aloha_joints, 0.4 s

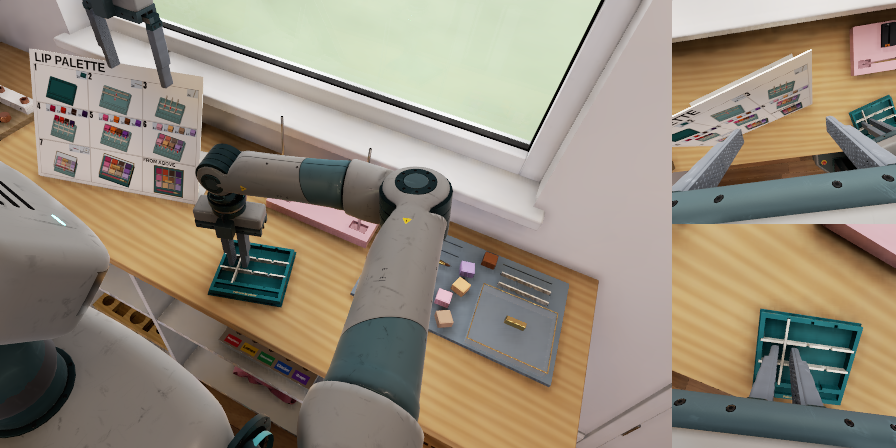R joints 87 -5 -100 95 -94 81 82, 474 160 29, 0 -1 -100, 31 -95 1, 18. L joints 116 58 -98 86 -77 105 -151, 605 458 317, 0 0 -100, 0 -100 0, 128. Torso joints 658. Base. Camera 42 -243 813, 60 26 -76, 45 -89 6
[2.028, 1.006, -1.704, 1.500, -1.346, 1.839, -2.633, 1.00, 1.525, -0.080, -1.747, 1.655, -1.636, 1.407, 1.431, 0.14, 0.658, 0.000, 0.000, 0.000]

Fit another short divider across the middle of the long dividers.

[2.028, 1.005, -1.704, 1.500, -1.346, 1.839, -2.632, 1.00, 1.608, 0.061, -1.683, 1.769, -1.562, 1.457, 1.271, 0.14, 0.658, 0.000, 0.000, 0.000]
